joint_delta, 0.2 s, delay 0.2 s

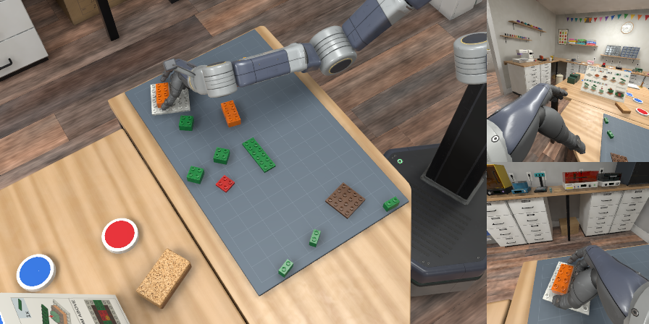R joints 41 47 -19 55 -33 -81 123, 521 -647 38, 44 -43 -79, -70 -71 -1, 51, tips 17 1 124, 16 91 126, 6 43 69, -10 42 59, -22 40 54. L joints -74 65 69 145 -24 -91 -8, 427 105 286, 51 -57 -64, -85 -42 -30, 96, tips 15 12 123, 21 -106 124, 4 -106 125, -13 -107 122, -28 -104 102. Torso joints 587. Base. Camera 1055 89 1125, -39 -35 -85, -63 78 -4

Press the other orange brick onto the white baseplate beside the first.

R511426470681502425449499t498501500i499500500m500501505r500499505l500499504 L499499501500501500500500 B500500500
